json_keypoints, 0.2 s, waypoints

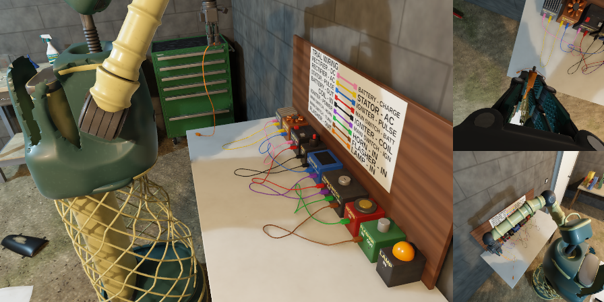R 493 340 496, 0 0 -100, 6 -100 0, 13. Base. Camera 355 -1246 850, 8 86 -51, 99 -14 -9
{"arm": {"points": [492.9, 339.3, 615.8, 492.3, 356.0, 495.8, 494.2, 323.1, 495.8]}, "base": [0.0, 0.0, 0.000]}

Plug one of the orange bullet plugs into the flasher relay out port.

{"arm": {"points": [493.4, 340.2, 644.7, 493.6, 350.4, 524.7, 494.1, 330.4, 524.6]}}
